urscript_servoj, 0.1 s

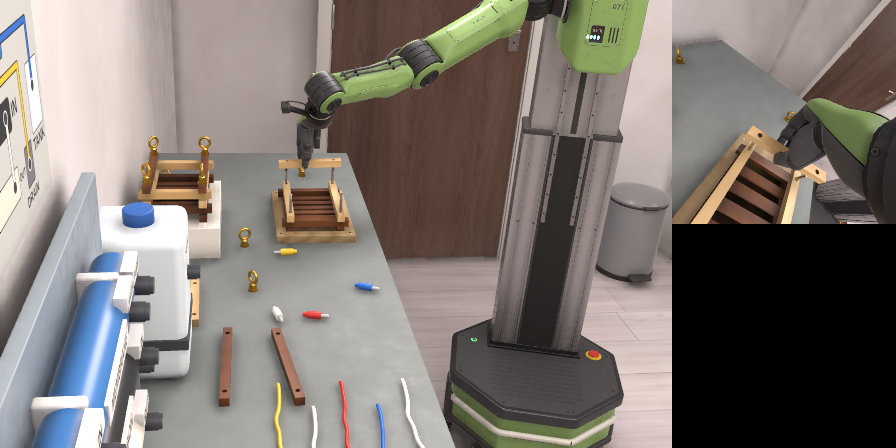R joints 42 47 38 -110 119, 376 -655 114, 1 -4 -100, -94 -34 1, 12, tips 15 34 125, 21 61 127, 3 60 126, -10 40 66. Torso joints 795. Base. Camera 2072 -318 784, -89 -13 -43, -17 98 5
servoj([0.7351, 0.8285, 0.6634, -1.9125, 2.0806])
rq_move(223)
set_thumb([0.015, 0.034, 0.125])
set_index([0.021, 0.061, 0.127])
set_middle([0.003, 0.060, 0.126])
set_ring([-0.010, 0.040, 0.066])
set_torso([0.795])
set_base([0.000, 0.000, 0.0000])

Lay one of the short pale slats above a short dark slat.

servoj([0.7356, 0.8248, 0.6526, -1.9005, 2.0841])
rq_move(255)
set_thumb([0.015, 0.042, 0.123])
set_index([0.020, 0.057, 0.125])
set_middle([0.004, 0.055, 0.124])
set_ring([-0.010, 0.040, 0.065])
set_base([0.000, 0.000, -0.0001])
